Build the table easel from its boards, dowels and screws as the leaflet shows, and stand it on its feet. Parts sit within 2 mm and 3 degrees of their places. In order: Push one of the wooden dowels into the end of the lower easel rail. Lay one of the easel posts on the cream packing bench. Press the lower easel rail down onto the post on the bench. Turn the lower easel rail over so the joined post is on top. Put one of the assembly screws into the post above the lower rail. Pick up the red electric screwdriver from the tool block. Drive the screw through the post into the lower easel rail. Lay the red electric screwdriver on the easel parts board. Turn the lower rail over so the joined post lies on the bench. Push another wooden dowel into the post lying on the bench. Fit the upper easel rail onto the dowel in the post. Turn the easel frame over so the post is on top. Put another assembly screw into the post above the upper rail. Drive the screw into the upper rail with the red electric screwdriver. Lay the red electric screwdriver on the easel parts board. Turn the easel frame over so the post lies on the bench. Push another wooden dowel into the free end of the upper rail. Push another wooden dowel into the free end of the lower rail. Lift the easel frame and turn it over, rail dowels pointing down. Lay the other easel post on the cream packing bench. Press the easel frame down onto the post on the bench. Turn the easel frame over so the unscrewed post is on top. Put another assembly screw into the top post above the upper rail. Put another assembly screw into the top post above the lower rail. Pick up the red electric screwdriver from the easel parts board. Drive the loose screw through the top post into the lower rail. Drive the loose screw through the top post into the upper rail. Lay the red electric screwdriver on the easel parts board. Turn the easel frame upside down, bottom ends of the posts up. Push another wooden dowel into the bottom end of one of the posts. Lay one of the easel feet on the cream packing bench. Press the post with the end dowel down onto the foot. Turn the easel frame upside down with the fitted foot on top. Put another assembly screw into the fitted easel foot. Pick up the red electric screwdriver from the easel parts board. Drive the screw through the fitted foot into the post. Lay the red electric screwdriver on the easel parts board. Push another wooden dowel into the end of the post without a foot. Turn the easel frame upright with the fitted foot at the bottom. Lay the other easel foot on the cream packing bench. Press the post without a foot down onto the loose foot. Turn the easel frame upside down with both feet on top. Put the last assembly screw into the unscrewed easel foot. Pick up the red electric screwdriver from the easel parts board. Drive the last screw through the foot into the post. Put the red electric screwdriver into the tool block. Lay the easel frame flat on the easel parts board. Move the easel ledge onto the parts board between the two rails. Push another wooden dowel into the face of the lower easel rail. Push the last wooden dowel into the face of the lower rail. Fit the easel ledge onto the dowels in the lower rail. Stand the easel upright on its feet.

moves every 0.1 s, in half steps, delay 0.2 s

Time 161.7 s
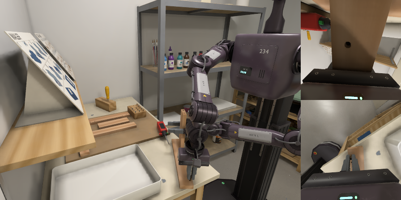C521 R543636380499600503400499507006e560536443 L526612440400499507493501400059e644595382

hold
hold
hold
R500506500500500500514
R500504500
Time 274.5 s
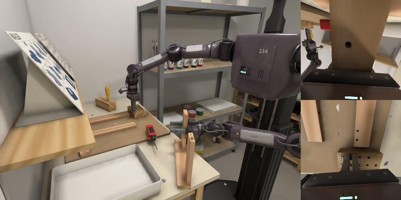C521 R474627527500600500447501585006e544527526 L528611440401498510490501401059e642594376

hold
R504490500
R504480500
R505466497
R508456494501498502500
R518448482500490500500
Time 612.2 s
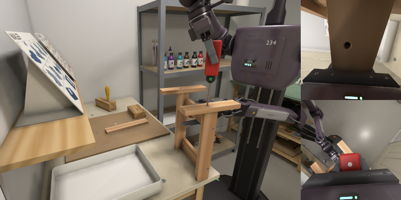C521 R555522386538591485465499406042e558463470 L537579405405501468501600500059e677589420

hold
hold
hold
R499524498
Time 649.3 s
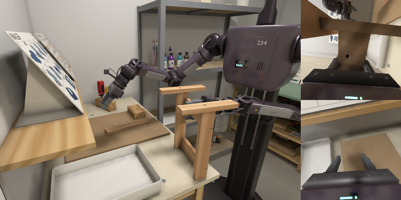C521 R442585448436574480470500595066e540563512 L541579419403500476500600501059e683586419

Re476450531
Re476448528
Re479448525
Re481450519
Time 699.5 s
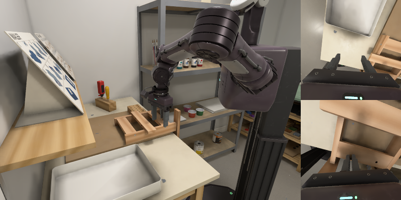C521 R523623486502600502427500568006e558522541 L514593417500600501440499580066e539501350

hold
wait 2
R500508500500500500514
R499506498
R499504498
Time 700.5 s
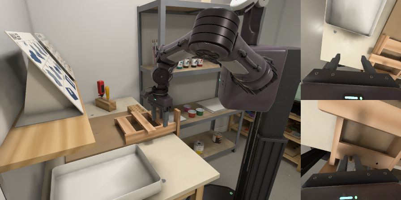C521 R522624486503600502427501568020e558523540 L513593416500600501440500580066e539501350

R503484501
R503482501e502486499
R503482501
R503486501
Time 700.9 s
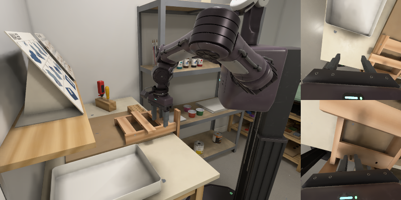C521 R523622486502600502427500568020e558521541 L513593416500600501440499580066e539501350

R503492501
hold
hold
R501498502500500500480
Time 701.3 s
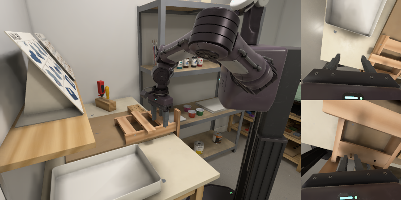C521 R523619486502600502427500568020e559520541 L513593416500600501440499580066e539501350

hold
hold
hold
hold
hold
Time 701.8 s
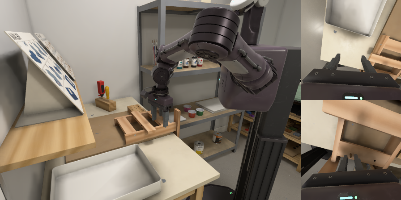C521 R523619486502600502427501568016e559520541 L513593416500600501440499580066e539501350

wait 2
R503500501
R503502501
R503506501
R503510501
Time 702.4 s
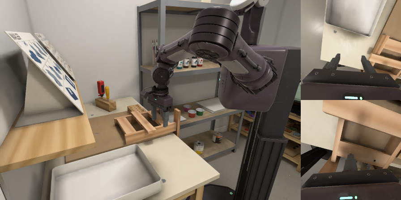C521 R523619486502600502427501568000e559520541 L513593416500600501440499580066e539501350

R503512501
R502514499
R502520499
R503526501
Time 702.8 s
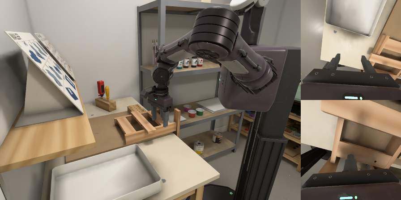C521 R523621486502600502427500568000e558521541 L513593416500600501440499580066e539501350

R503528501
R503528501
hold
R503528501
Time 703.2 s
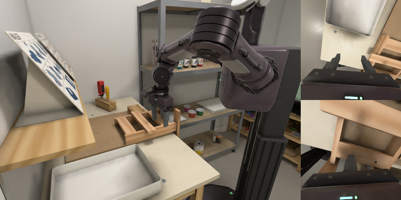C521 R523622486502600502427500568000e558521540 L514593416500600501440499580066e539501350

L498500501
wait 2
R503522501498500501500
R503512501
R499496503
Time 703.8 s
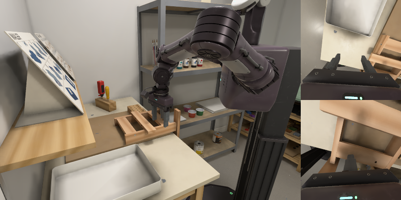C521 R523622486502600502427500568000e558522540 L514593416500600501440499580066e539501350

R496478509498500501520
R485464524
R476464540e515474510
R458474558
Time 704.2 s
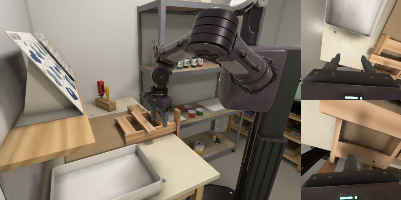C521 R520618489502600501427501568000e560520542 L513593416500600501440500580066e539501350

R446486574
R441494581499500503500
R439496582
R439496582
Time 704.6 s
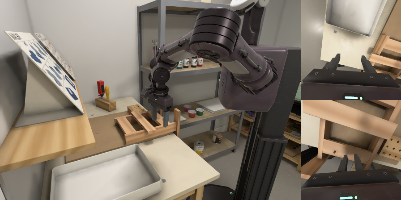C521 R509614503501600501427501568020e562517545 L513593416500600501440499580066e539501350

R443496580
R449496570499500503500e484502482
R456496559
R469494541
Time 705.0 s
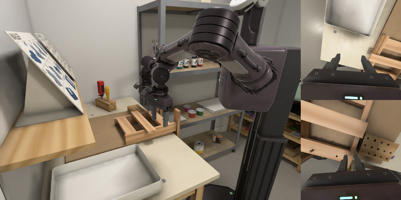C521 R495614520501600500427501568020e561518544 L513593417500600501440499580066e539501350

R485498524
R494498510
hold
hold
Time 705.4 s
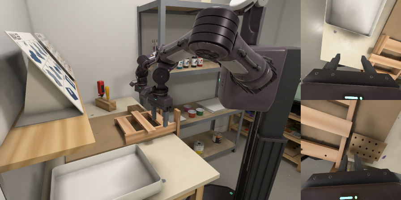C521 R490613527500600500427500568020e560518542 L513593417500600501440500580066e539501350

hold
hold
R503504501
R503512501
R503522501
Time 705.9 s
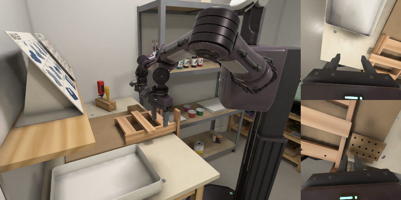C521 R490614526500600500427500568020e560518542 L513593416500600501440499580066e539501350

R503532501
R504538500
R503540501
R503534501
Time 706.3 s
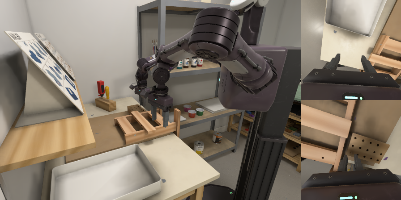C521 R490620527500600500427500568020e558522541 L513593416500600501440499580066e539501350

R504524498
R504516498
R502508499
R503504501
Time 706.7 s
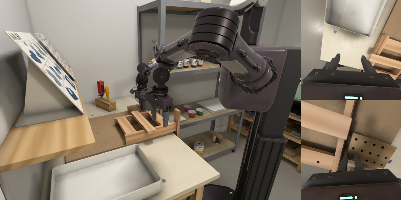C521 R490627527500600500427500568020e558526541 L513593416500600501440500580066e539501350

hold
hold
R502498499500500500480
hold
hold
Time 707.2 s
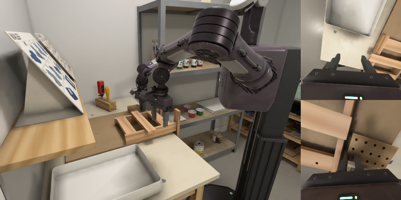C521 R490627527500600500427500568020e557526541 L513593416500600501440499580066e539501350

R504498500
hold
hold
hold
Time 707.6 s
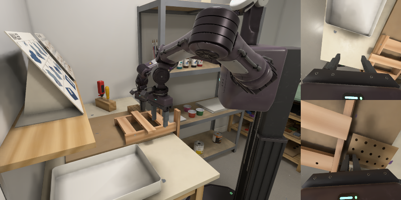C521 R490627527500600500427500568006e557526541 L513593416500600501440499580066e539501350

hold
R503492501
R503482501
R504468498
R509456495
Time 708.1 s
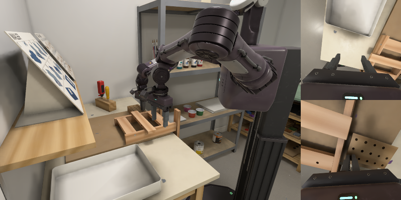C521 R490626527500600500427500568006e558525541 L513593416500600501440499580066e539501350

R519452485
R534454475e518468513
R553462459e524470519
R568472449e526480525
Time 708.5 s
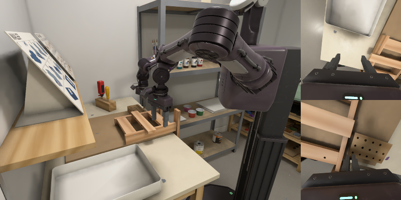C521 R494616524500600500427500568006e561519544 L513593417500600501440500580066e539501350

R569482446e522488520
R562490450e516492514
R548502461
R532510474
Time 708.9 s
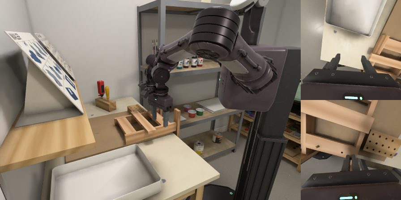C521 R508612513500600500427499568006e567515550 L513593416500600501440499580066e539501350

R519514488
R507512496
hold
hold
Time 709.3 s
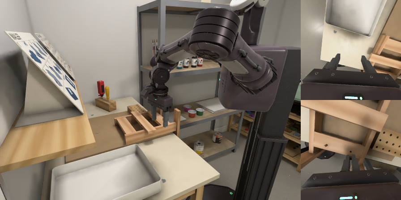C521 R512614509500600500427500568006e567516550 L513593416500600501440500580066e539501350

hold
R502504499
R502510499
R502518499502500499500
R502524499504500498500
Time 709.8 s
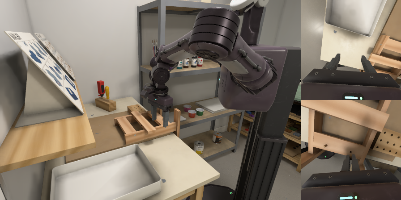C521 R512615509500600500427500568006e567517550 L513593416500600501440499580066e539501350

R502526499
R502524499502500499500
R503520501
R503518501
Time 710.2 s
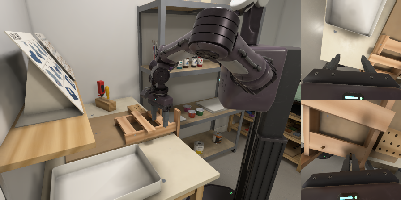C521 R512621509501600502427500568006e564520548 L513593416500600501440499580066e539501350

R502514499
R500514500
hold
hold
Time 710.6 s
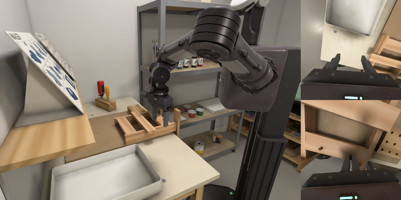C521 R512623509501600502427499568006e564521548 L514593416500600501440499580066e539501350

hold
R500508500
R500506500500500500514
hold
R500504500
hold
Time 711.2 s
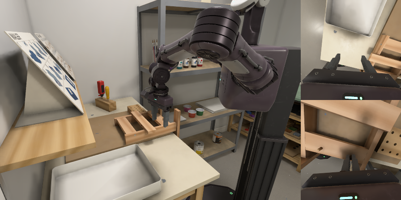C521 R512623509502600502427500569006e564521548 L513593416500600501440499580066e539501350

R502498499
R504492498
R504490500
R503486501
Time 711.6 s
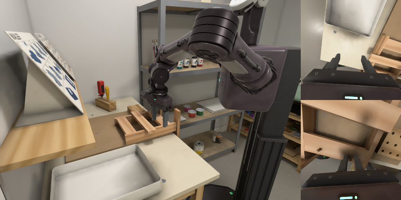C521 R512624509502600502427500568020e564521548 L513593416500600501440500580066e539501350

R503480501
R502480499
R502486499
R502492499
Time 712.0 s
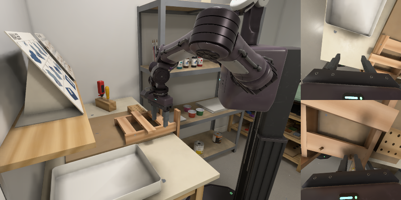C521 R512621509502600502427500568020e565520548 L513593416500600501440499580066e539501350

hold
hold
R503500501500500500480
hold
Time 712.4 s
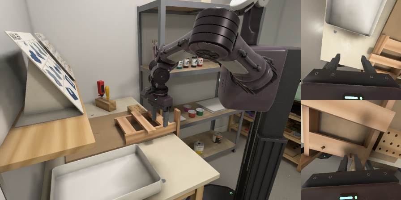C521 R512619509502600502427500568020e565519548 L513593416500600501440499580066e539501350

hold
hold
hold
hold
hold
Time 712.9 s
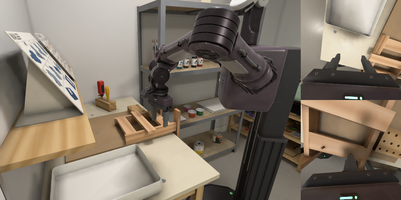C521 R512619509502600502427500568000e565519548 L513593416500600501440499580066e539501350

hold
R503502501
R503508501
R502512499
R502512499
R502516499e492506493
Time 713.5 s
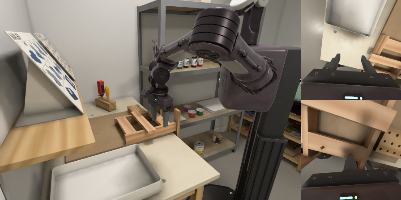C521 R512621509502600502427500569000e564520548 L513593416500600501440499580066e539501350

R502522499e492508493
R502528499e493512495
R502528499
R503528501
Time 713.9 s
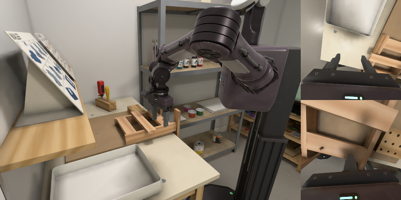C521 R512622509501600503427499569000e564520548 L514593416500600501440499580066e539501350

hold
hold
R503522501 L499500503500500500460
R502512499 L499500503500500500460
R501496497497498499500 L498498501500500500460
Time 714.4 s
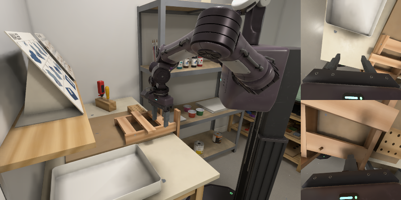C521 R512622509502600503427499569000e563520547 L514593416500600501440499580066e539501350

R499476494498494501540 L500498500500500500460
R493458488499484503540 L504496500500500500460
R488452477498472501540 L508496498498500501464
R480460466498460501540
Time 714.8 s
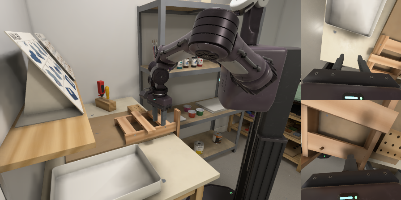C521 R511619508502600502425500566000e564518547 L513593417500600501440500580029e539501350

R470468459498452501540e472476456 L502500499500500500500
R466474457500446500540e471476450 L500500500
R465476455500444500534e472480447
R469476453498444501500
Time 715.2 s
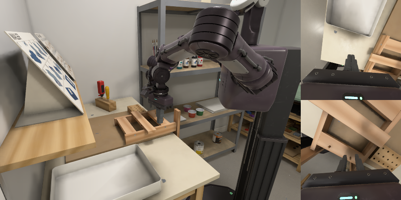C521 R506611500501600501408501538039e560512539 L513593416500600500440500580000e539501350

R470474455498444501500
R468474456498444501500
R468476456498446501500
R471478461498452501500
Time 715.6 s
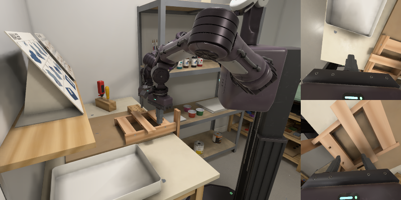C521 R498606490501600501400501496066e555509528 L513593416500600500440500580000e539501350

R477482469498458501500
R484488479498470501500
R492492489500484500500
R498496496500494500500
